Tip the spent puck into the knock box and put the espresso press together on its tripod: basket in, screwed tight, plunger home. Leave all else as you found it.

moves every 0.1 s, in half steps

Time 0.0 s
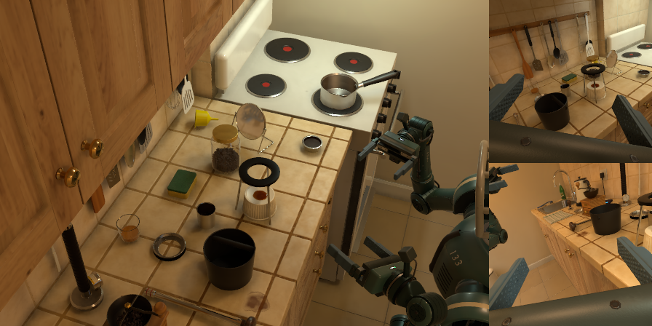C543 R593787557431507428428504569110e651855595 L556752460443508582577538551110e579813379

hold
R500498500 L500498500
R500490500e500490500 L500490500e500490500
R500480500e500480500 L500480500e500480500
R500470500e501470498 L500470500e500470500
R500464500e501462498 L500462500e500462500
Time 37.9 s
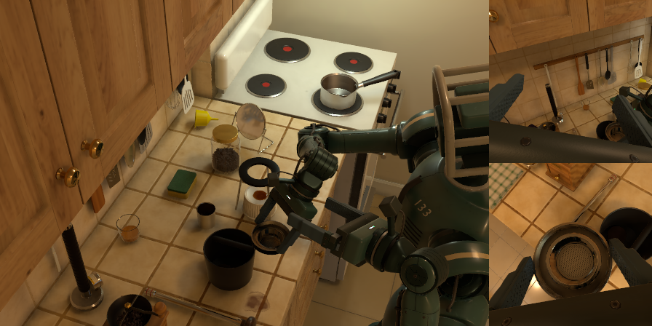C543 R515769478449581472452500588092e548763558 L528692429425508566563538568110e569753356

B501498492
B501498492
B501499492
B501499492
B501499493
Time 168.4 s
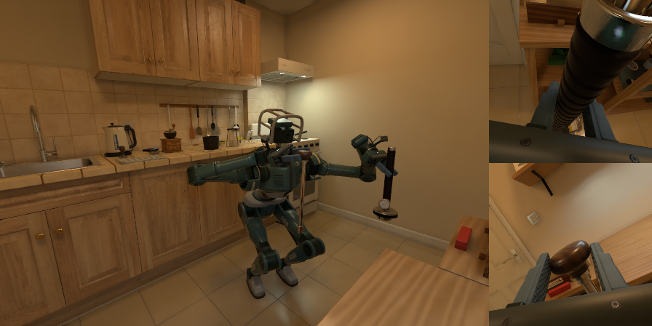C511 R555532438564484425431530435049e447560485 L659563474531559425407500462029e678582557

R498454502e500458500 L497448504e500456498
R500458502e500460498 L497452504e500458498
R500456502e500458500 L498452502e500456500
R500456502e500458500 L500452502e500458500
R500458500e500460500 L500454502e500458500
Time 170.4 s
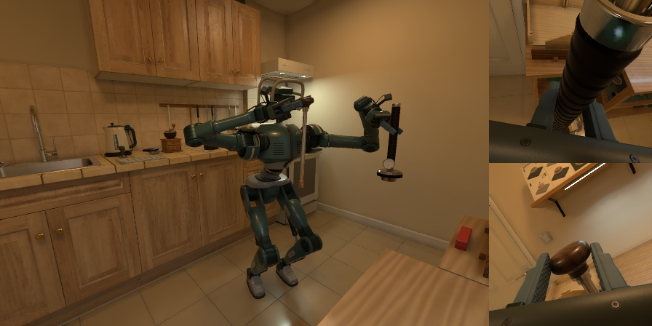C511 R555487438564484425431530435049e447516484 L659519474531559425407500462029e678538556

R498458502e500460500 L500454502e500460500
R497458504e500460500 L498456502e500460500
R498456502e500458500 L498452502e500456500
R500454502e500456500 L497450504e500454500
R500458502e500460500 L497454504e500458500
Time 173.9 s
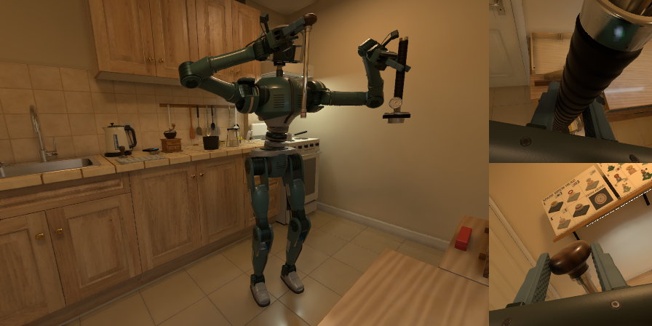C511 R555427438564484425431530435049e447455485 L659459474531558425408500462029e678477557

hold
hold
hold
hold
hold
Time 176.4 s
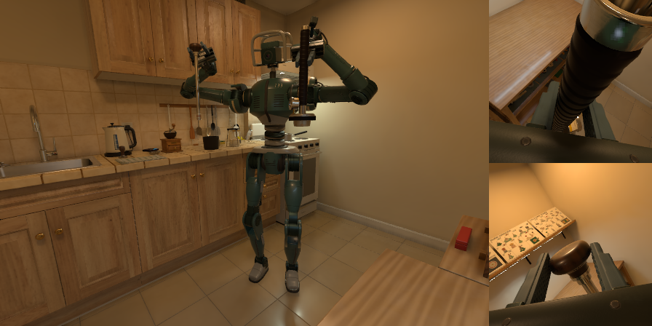C511 R451427498486484402405530508049e414455610 L547458444464558427410500544029e622477485

B487501424
B488500427
B489500431
B489500436
B490500442
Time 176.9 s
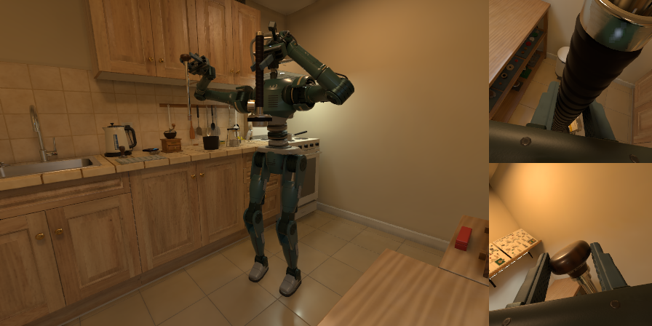C511 R432427533460484410411531534049e427455650 L510458455446558440425500567029e594477474

B491500447
B492500453
B493500460
B495500468
B496500475
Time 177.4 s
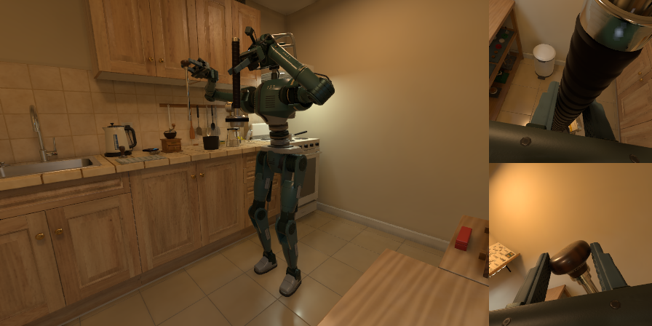C511 R426427557446484418418530548049e440455673 L490458467436558450438500578029e575477471

B497500482
B498500490
B499500496
B499498495
B498497487
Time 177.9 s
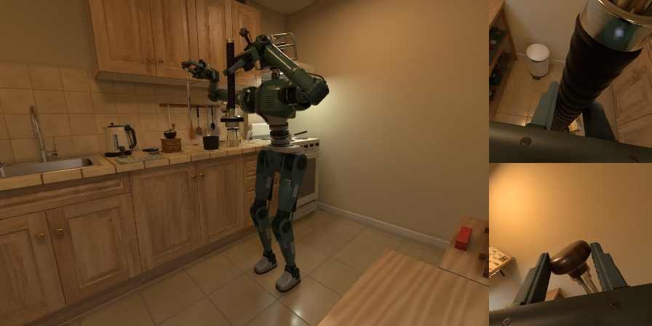C511 R425427562442484420420530552049e444455679 L485459470434558452441500581029e571477471

B497495479
B496493471
B494491465
B493490458
B492488452
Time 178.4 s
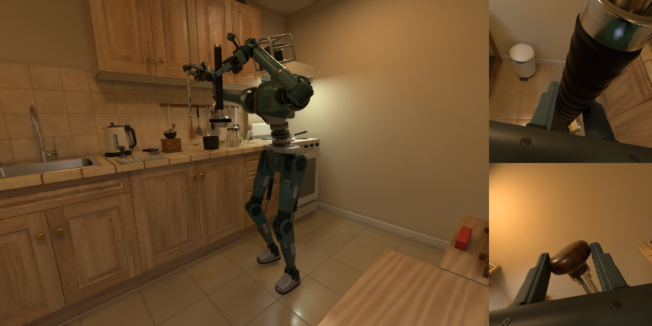C511 R421427582433484427426530561049e454455696 L470459484429558460451500587029e555477475

B491487446
B490486440
B489485435
B488483431
B487482427
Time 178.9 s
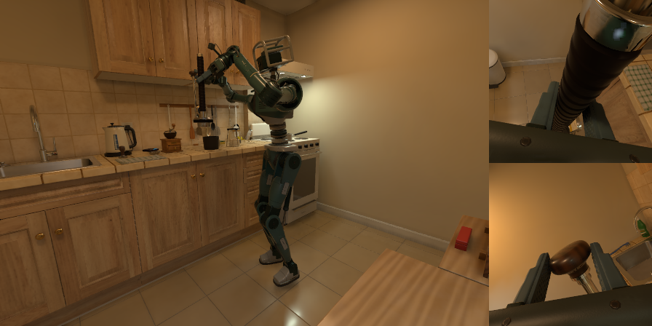C511 R420427619420484442440530574049e479455726 L448459512423558475469500595029e526477488

B487482423
B487482420
B486481419
B486480418
B486480417
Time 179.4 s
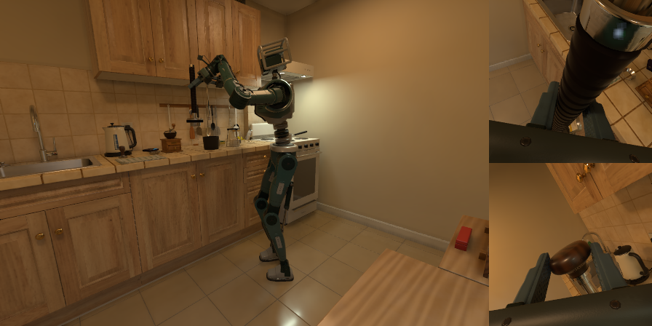C511 R434427676405484472468530590049e520455756 L425459565419558502502500600029e494477515

B486481417
B485481417
B485481419
B486481422
B487482423
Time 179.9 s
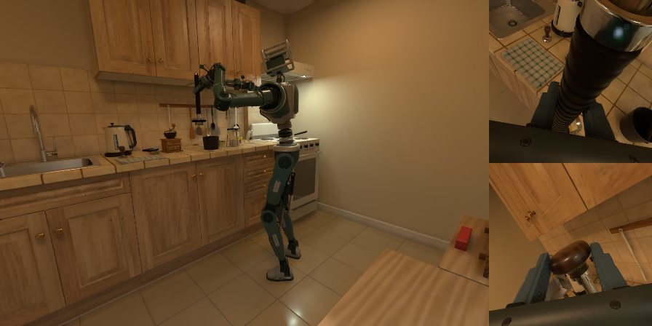C511 R464427722401484502497530595049e570455772 L422458620423558527533500594029e471477550

B488483426
B489484431
B489484436
B490486441
B491487445
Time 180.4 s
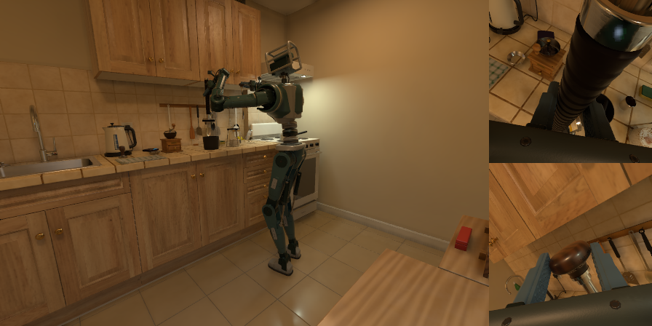C511 R495427750405484525519530593049e614455773 L430458660432558544554500584029e461477584

B492489452
B493490459
B494491465
B496493471
B497495479
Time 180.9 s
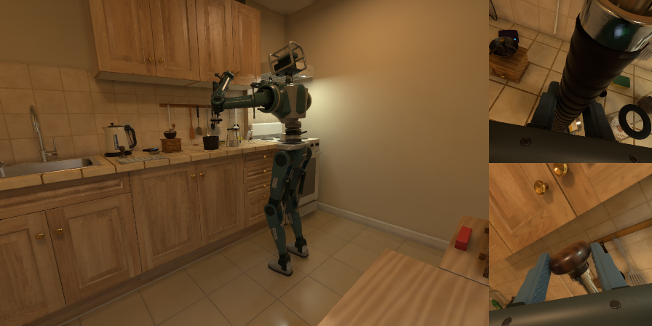C511 R520427764410484540534530589049e639455768 L442458686440558555567500574029e460477604

B498497487
B499498494
hold
hold
L507498509500502500500
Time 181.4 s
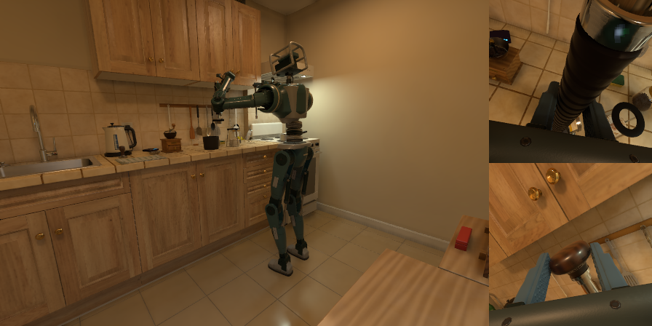C511 R525427767411484544537531588049e643455767 L444458692442558557570500572029e460477608

L514498525
L525496546500506500500
L536496566502510500500
L544496582502512500500
L548498593500512500500
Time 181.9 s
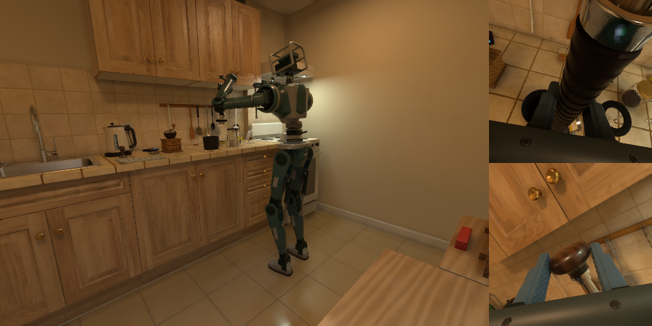C511 R525427767412484544538531588049e643455767 L451460706446559560574500567029e460476621

L549496599500512500500
L551496599502514500500
L551496597502514500500
L550498595500514500500
L548500593500512500500
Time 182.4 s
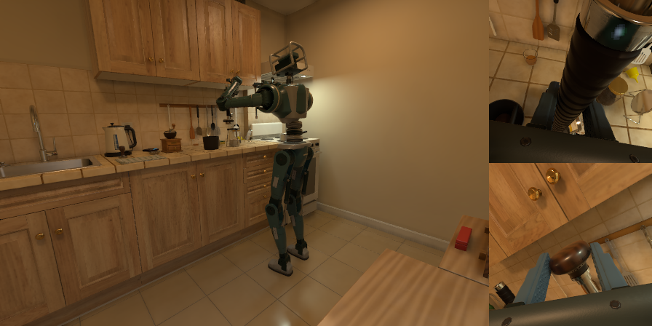C511 R525427767412484544538531588049e643455767 L463461734453559566582500557029e465473643

L545502584500512500500
L536508566500510500500
L525514545500506500500
L513518520
L505518505500502500500e502520500
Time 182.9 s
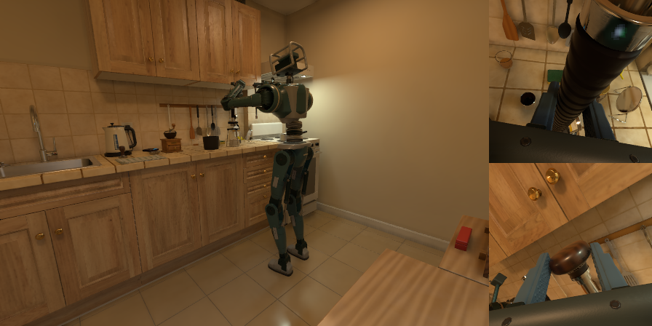C511 R525427767411484544537531588049e643455767 L471466751458559569586500552029e471473654

L502514498
L503506496
L503498496
hold
L503494496502500500500
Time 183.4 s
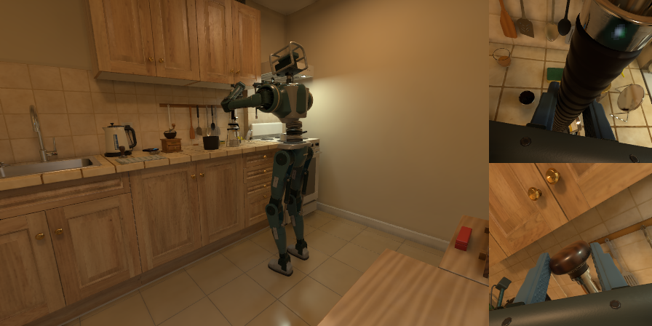C511 R525427767411484544537531588049e643455767 L471469751459559569586501551029e471476654

hold
hold
hold
L502494498
L504496503
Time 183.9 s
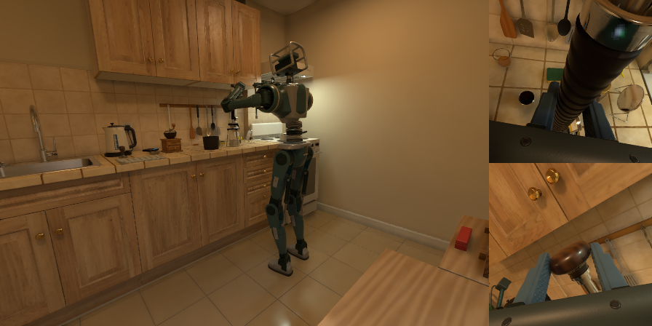C511 R525427767411484544537531588049e643455767 L471469751459559569586500551029e471476654

L504500503
L504504499
L503504496
L503502496
L502502498
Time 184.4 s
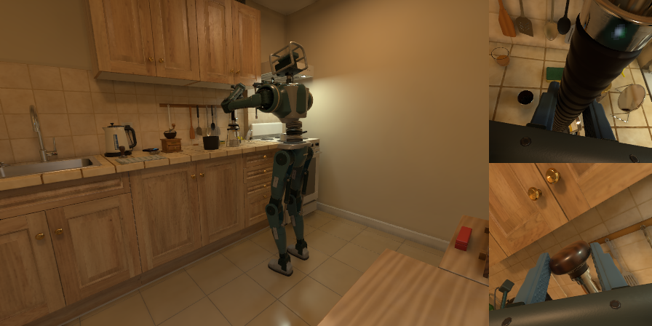C511 R525427767411484544537531588049e643455767 L471471752459559569586500551029e471477654

L502504498
L501506496
L503506496
L503504496
L503502496
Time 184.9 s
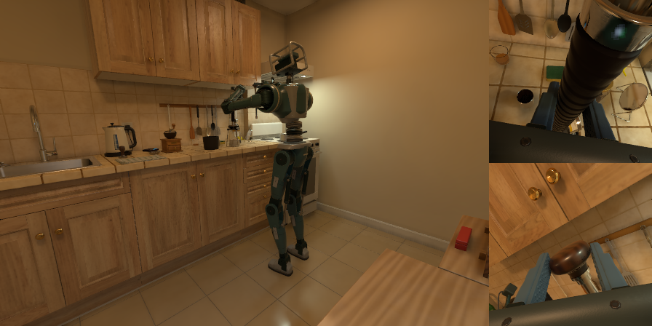C511 R525427767411484544537531588049e643455767 L471474752459559569586500551029e471479653

L503504496
L502504498
L502502498
L503502496
hold
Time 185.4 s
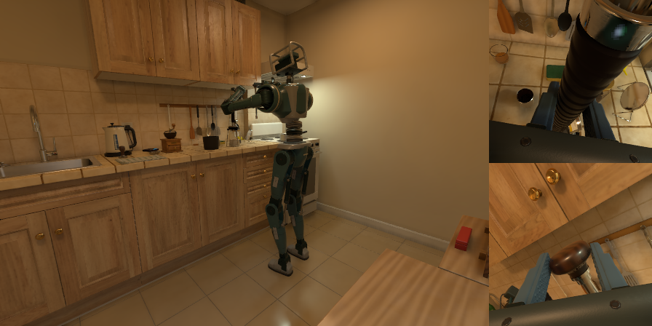C511 R525427767412484544537531588049e643455767 L471476752458559569586500551029e471480652

hold
hold
L502504498
L502506500
L502506500500506498500
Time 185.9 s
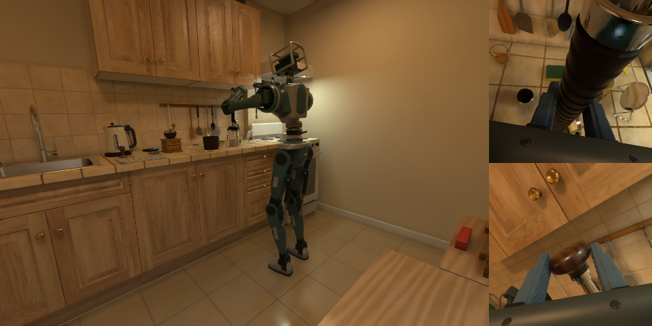C511 R525427767411484544537531588049e643455767 L472476751458559570586501551029e471480652

L502508500500512498500
L502508498500516500500
L502508498500518500500
L502508500500520500500
L500508500500520502500
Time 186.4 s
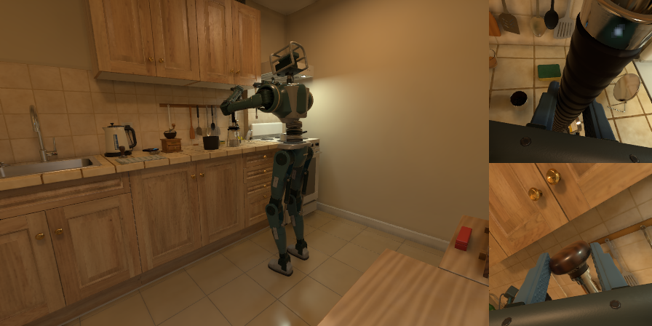C511 R526427767412483544537531588049e643455767 L473476752469558575592500539029e469482649

L500508502500520500500
L498508502500520500500
L500508502500520500500
L502508502498520500500
L502508502498518500500
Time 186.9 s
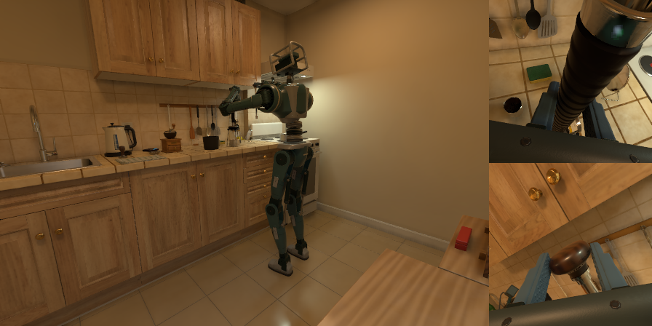C511 R525427767412483544537531588049e643455767 L473476752482558579598500522029e468483646

L502508500498514500500
L500508500500508500500
hold
hold
hold
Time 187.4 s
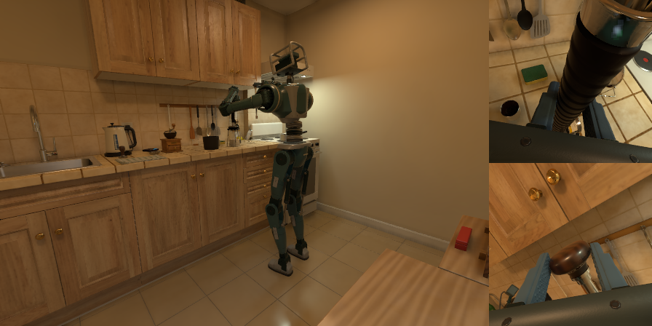C511 R526426767412483544537531588049e643455767 L473476752486558580599500517029e467483645

hold
hold
hold
hold
hold
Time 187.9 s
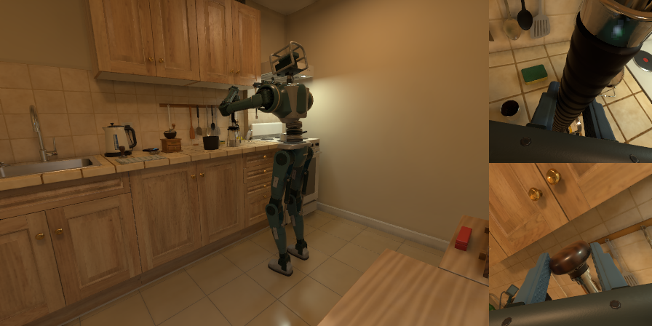C511 R526426767412483544537531588049e643455767 L473476752486558580599500517029e467483645

hold
hold
hold
hold
hold
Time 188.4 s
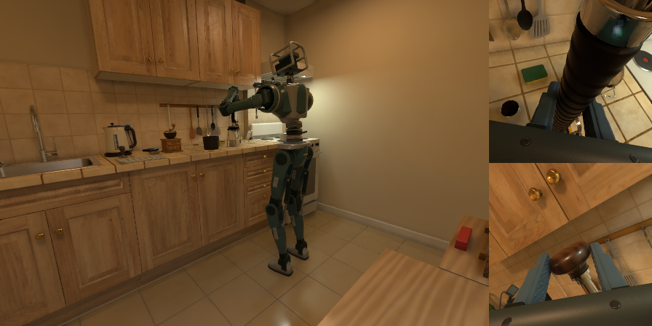C511 R526426767412483544537531588049e643455767 L473476752486558580599500517029e467483645

hold
hold
hold
hold
hold
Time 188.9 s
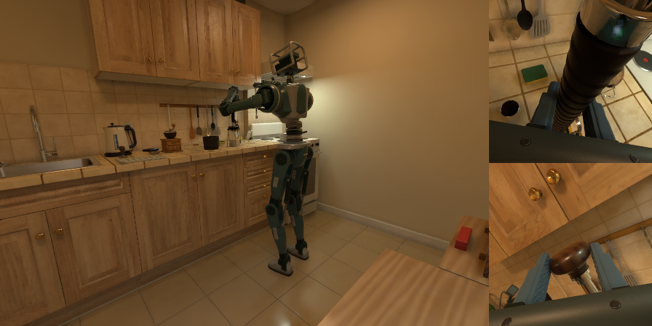C511 R526426767412483544537531588049e643455767 L473476752486558580599500517029e467483645

hold
hold
hold
hold
hold
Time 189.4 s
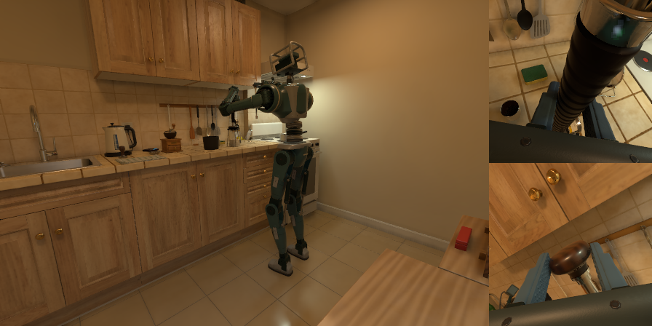C511 R526426767412483544537531588049e643455767 L473476752486558580599500517029e467483645

L500506500
hold
hold
L500506502498504500526
hold
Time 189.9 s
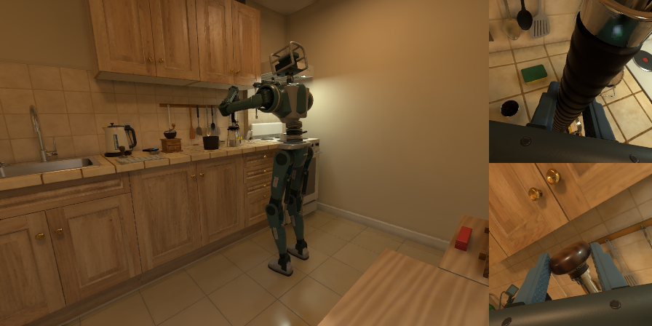C511 R525426767412483544537531588049e643455767 L473476752487558580599500516030e467483645

hold
hold
L500502498500500500500
hold
L500500498500500500509
